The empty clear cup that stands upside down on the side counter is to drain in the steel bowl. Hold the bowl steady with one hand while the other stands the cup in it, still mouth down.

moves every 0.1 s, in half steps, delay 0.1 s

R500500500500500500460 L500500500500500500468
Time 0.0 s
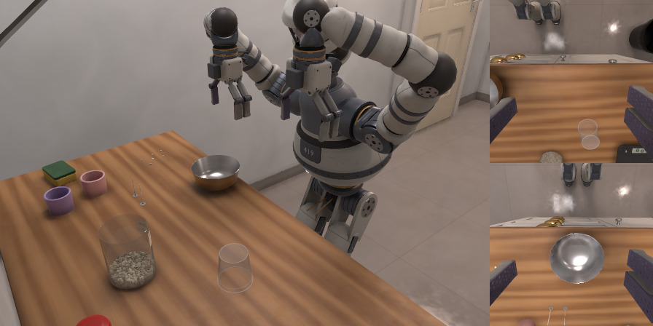C529 R482605510500600500558500419120e475564575 L526593451500600500558500419120e587565450

R487512501497498497460 L493510490497502506500
R467532502494494494460 L482524473493504513500
R443554503490488490500 L469544452487506521500e517534466
R428566504486486489460 L457554438483506528500e518552453
R424570503483484486460 L453560431482506533500e520566446
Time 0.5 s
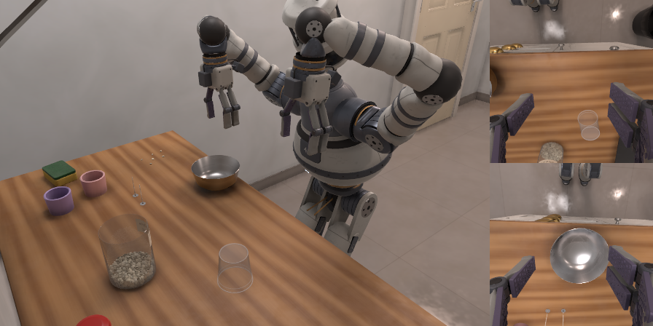C529 R473614511506600494563492423080e468571580 L521600444488599493555501417088e590570444

R425570504483484486460 L452562429480508534500e521574448
R434562504486486489500 L450564428479508535500e527574453
R445550504490490493500 L452564427479508535500e532570462
R466530503493494496500 L452562427479508535500
L452562427479508535500
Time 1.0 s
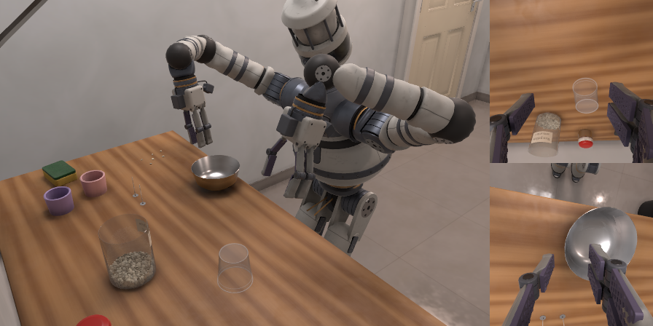C529 R458628512516598485569478431040e459583586 L509615426460589479549502413088e596587434

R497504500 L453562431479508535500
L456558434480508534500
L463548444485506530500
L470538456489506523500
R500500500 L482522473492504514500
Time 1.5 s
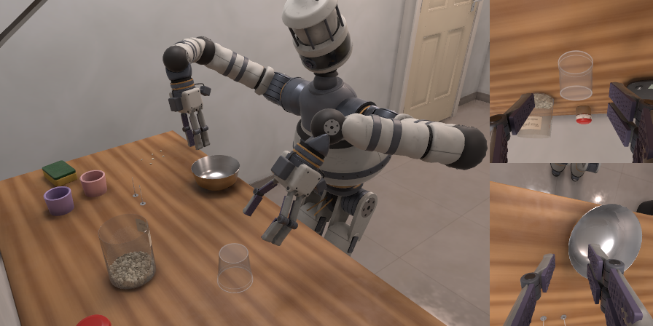C529 R458628512516597484569477432040e459583587 L499628412439574471544501410088e601598431

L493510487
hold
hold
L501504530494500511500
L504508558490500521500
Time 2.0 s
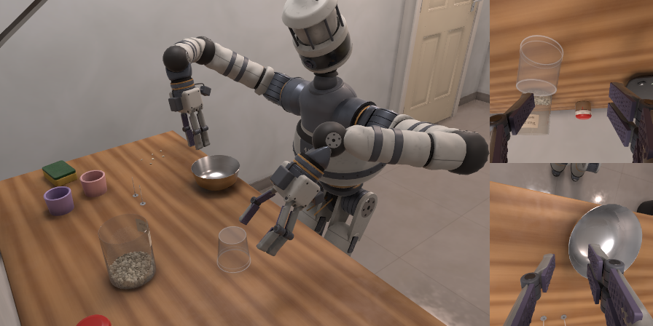C529 R458628512516597484569478432040e459583586 L498629410436571470543500410088e602599430

L506510574489502525500
L504508566490502521500
L502506541496502513500
L500502517
hold
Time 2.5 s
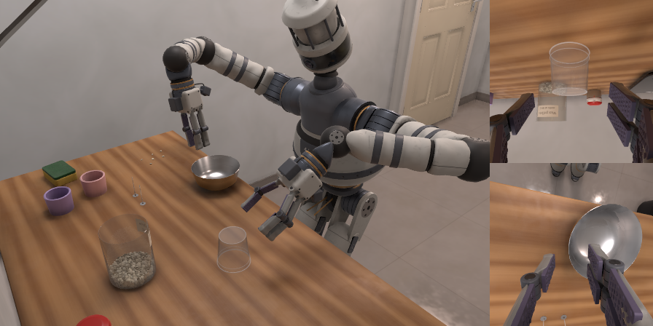C529 R458628512516597484569478432040e459583586 L499631424426557465543500409088e608603431

hold
R503520497500500500492 L479516490500500500492
R507542493 L458534480
R508558491 L443546475
R508558491 L442546473
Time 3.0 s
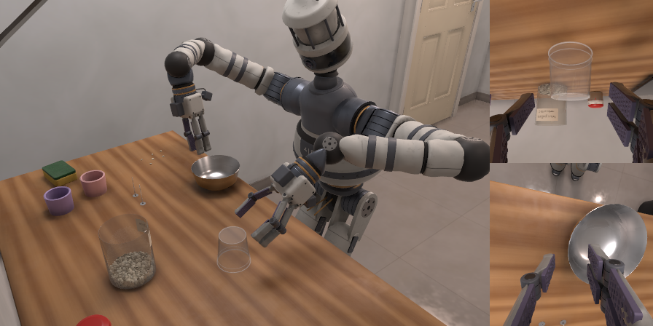C529 R459635510516597485569478432040e458585586 L493636421426558466542500409088e602602429

R510550493 L449538478
R507540493e490520499 L458532483e459508493
R503522497 L476520490
hold
hold
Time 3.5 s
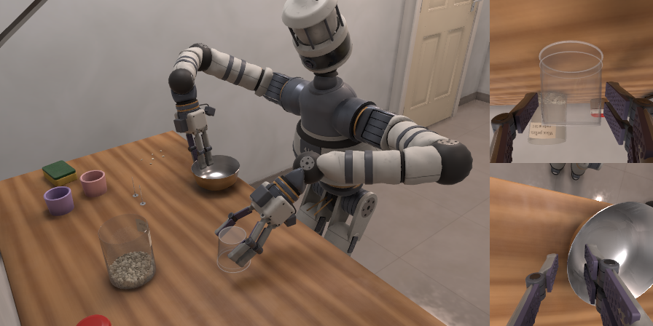C529 R460643509516597485569478432032e456588586 L484643417426558466542500409080e594603428

hold
hold
R499500499500500500468 L500500500500500500475
hold
hold
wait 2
